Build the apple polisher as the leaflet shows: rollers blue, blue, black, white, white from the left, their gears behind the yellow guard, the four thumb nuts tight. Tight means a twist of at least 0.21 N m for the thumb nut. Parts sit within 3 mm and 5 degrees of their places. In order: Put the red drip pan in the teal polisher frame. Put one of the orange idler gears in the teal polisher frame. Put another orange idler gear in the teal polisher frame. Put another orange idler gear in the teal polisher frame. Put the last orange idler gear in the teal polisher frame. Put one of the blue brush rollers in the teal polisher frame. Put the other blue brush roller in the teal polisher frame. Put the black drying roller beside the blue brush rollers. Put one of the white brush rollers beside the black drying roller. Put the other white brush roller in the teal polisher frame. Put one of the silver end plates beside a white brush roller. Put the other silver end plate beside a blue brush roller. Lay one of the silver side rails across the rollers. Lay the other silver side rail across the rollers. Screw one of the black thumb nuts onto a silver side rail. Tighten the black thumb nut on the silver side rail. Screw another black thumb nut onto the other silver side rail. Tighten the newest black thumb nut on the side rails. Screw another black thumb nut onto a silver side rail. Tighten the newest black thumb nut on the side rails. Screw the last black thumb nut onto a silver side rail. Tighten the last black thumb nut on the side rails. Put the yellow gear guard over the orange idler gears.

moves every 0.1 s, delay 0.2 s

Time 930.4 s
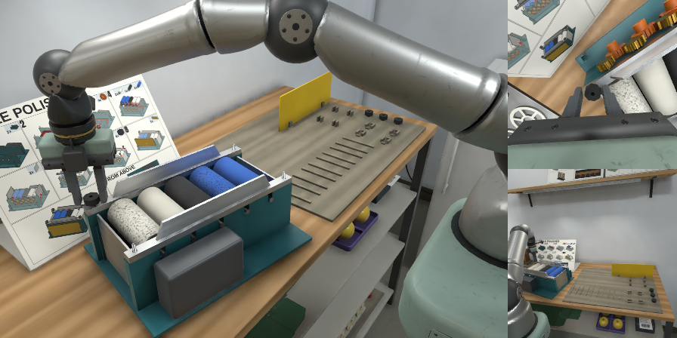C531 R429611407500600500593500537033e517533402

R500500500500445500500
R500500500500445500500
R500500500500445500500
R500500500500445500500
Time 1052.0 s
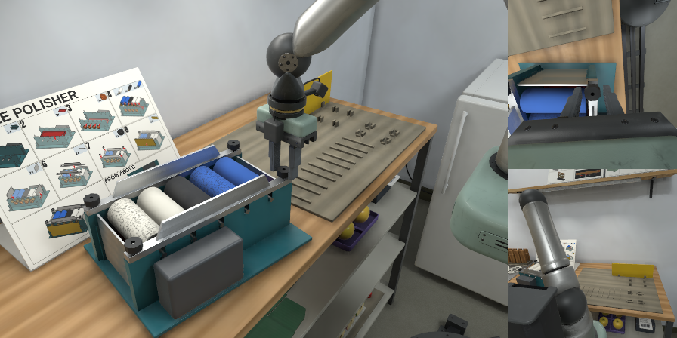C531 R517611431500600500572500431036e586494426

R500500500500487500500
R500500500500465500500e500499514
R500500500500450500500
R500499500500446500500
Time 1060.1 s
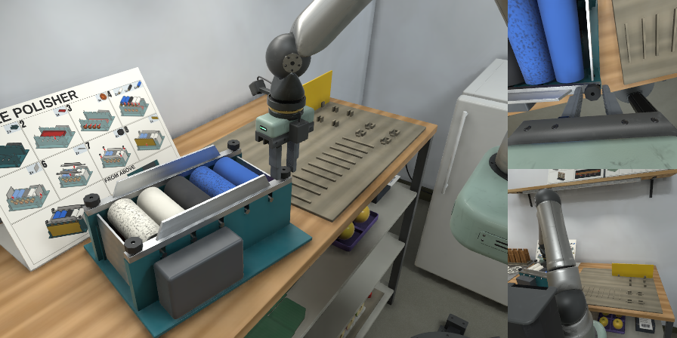C531 R517611431500600500559500581033e585494442

R500500500500445500500
R500500501500445500500
R500500500500445500500
R500501500500445500500
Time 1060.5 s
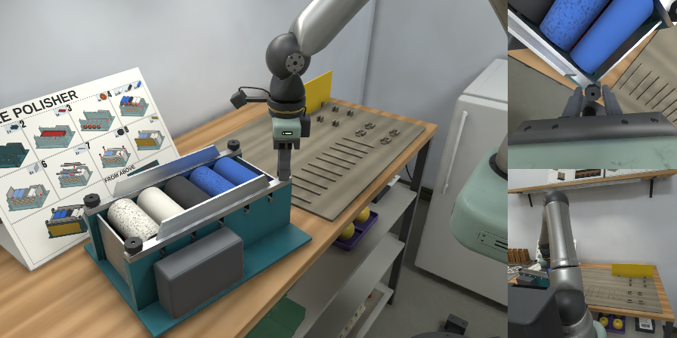C531 R517611431500600500479500598033e585496450

R500500500500445500500
R500500500500445500500e498508521
R500500500500446500500
R500500500500446500500
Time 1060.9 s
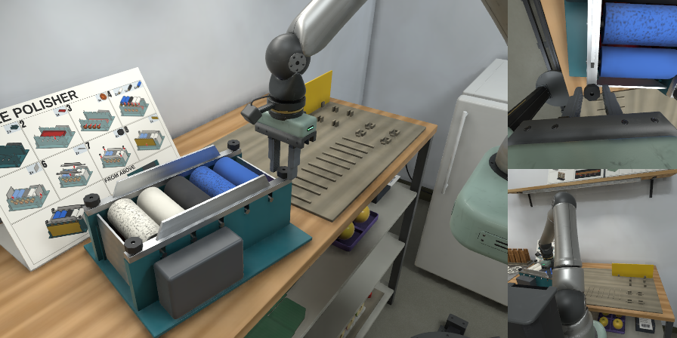C531 R517611431500600500413500550033e584499458

R500500500500445500500
R500501500500445500500
R500501500500446500500
R500500500500445500500
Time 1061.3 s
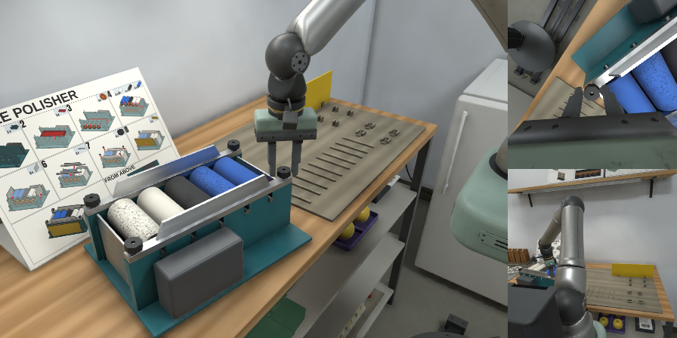C531 R517611431500600500405500469033e583503466

R500500500500445500500e498515523
R500500500500445500500
R500500500499449500500
R500500500499469500500
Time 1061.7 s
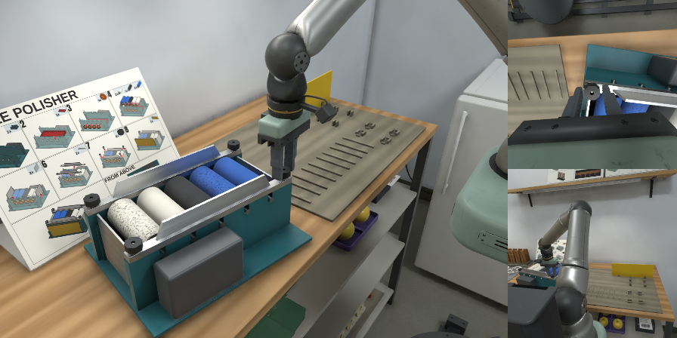C531 R517611431500600500460500409033e582509475

R500501500500490500500
hold
R500500500
R500500501500500500500
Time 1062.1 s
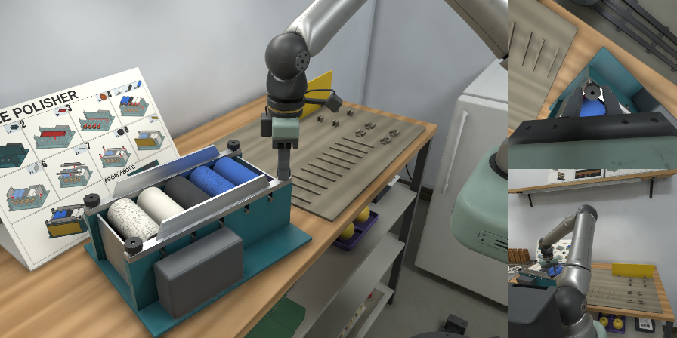C531 R517611431500600500497500400033e582511478

hold
R500500500500500500467
hold
hold
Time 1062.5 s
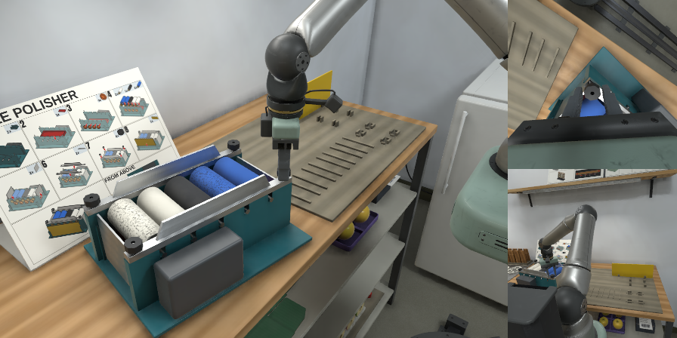C531 R517611431500600500497500400033e582511478

hold
R500500500500513500500
R500500500500535500500
R500500500500550500500
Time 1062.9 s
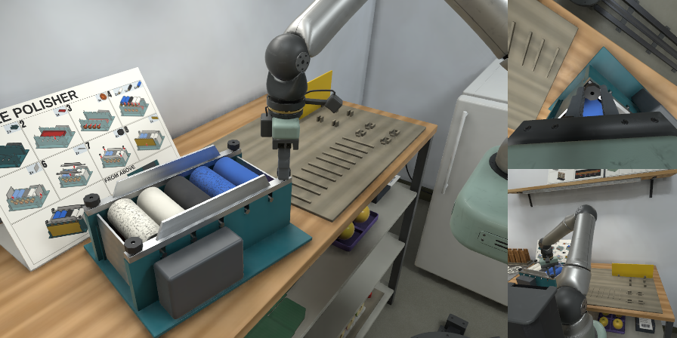C531 R517611431500600500489500401026e582511477

R500500500500554500500
R500500499500555500500
R500500499500555500500
R500500499500554500500
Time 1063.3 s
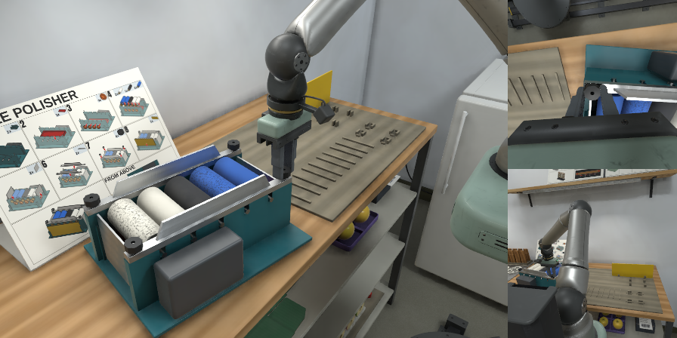C531 R517611431500600499421500438026e583504469

R500500499500554500500e501491482
R499500499500555500500
R499500499500555500500
R499500499500555500500
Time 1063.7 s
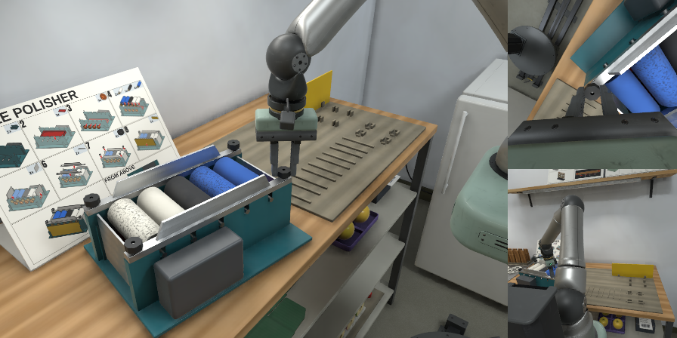C531 R517611431500600500401500517026e584500461

R499500499500555499500
R499500499500555499500
R499500499500554500500
R499500499500554500500
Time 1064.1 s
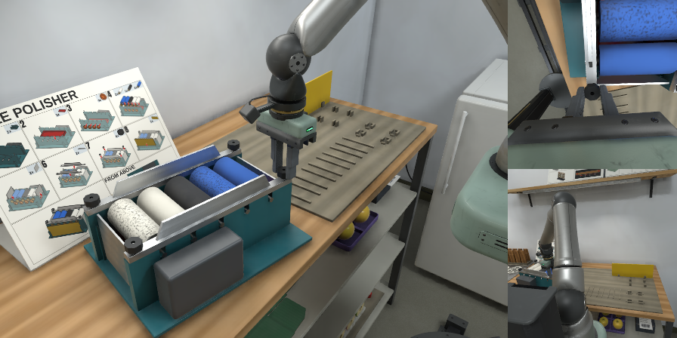C531 R517611431500600500447500585026e585497452

R499500500500555500500
R499500500500555500500
R499500500500555500500
R499500500501555500500
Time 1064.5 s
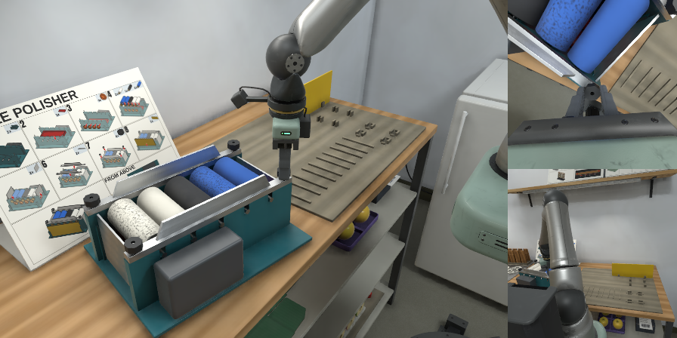C531 R517611431500600499527500596026e585495444

R499500500501555500500
R499500500500555500500e500499487
R499500500500555500500
R499500500500554500500
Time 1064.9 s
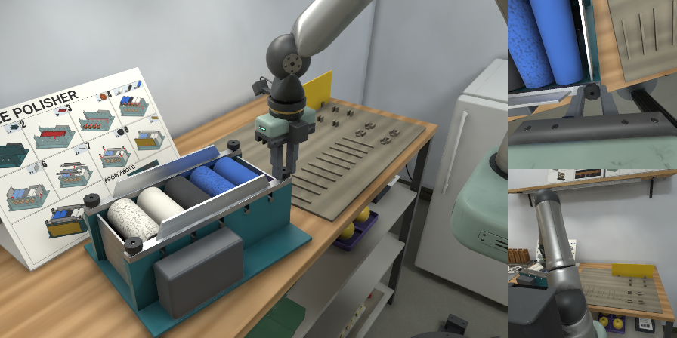C531 R517611431500600500590500544025e585494437

R499500500500555500500
R499500501500555500500
R499500500500555499500
R500500500500542499500
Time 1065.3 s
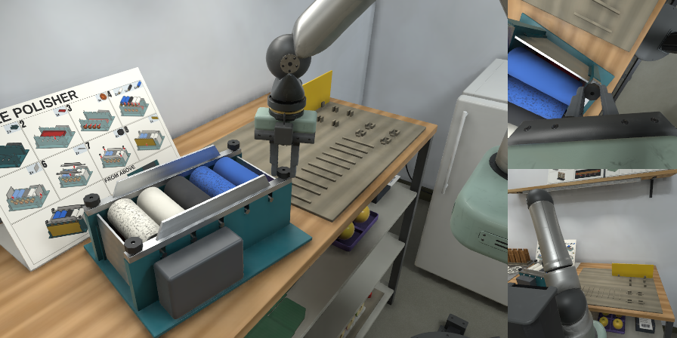C531 R517611431500600500593500463025e585494430

R500500500500520500500
hold
hold
R500500500500500500514
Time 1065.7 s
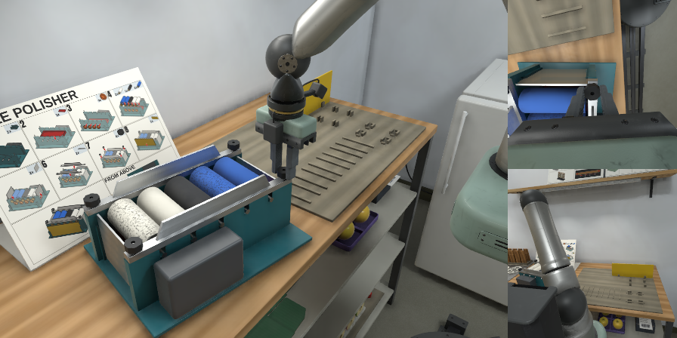C531 R517611431500600500572500431025e585494426

R500500500500500500508
hold
hold
R500500500500496500500
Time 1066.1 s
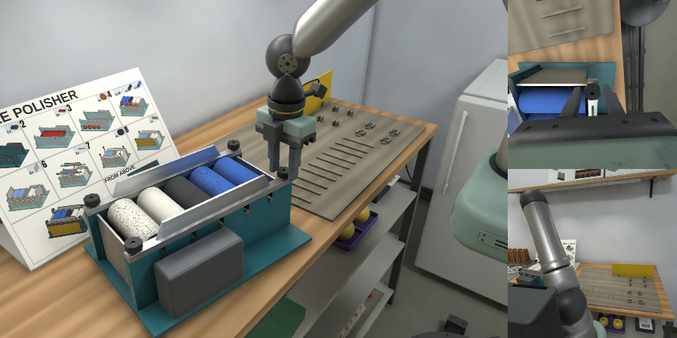C531 R517611431500600500572500431033e585494426

R500500500500477500500
R500500500500456500500
R500500501500446500500
R500500501500445500500
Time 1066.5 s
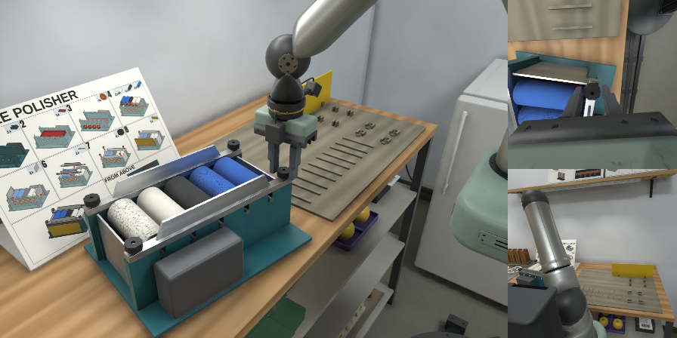C531 R517611431500600500591500459033e585494429

R500500500500445500500
R500500500500446500500
R500500500500446500500
R500500500500445500500
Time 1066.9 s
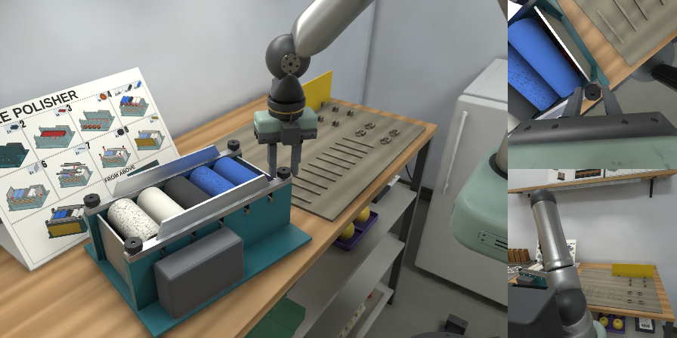C531 R517611431500600500591500541033e585494436

R500500500500445500500e499503520
R500500500500445500500
R500500500500445500500
R500500499500445500500
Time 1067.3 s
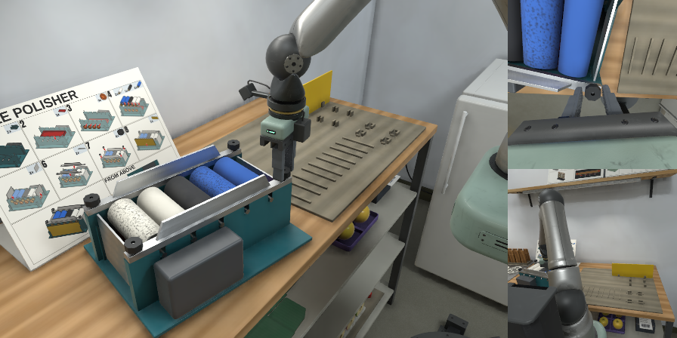C531 R517611431500600500531500595033e585495444

R500500500500445499500
R500500501500446499500
R500500500500445500500
R500500500500445500500
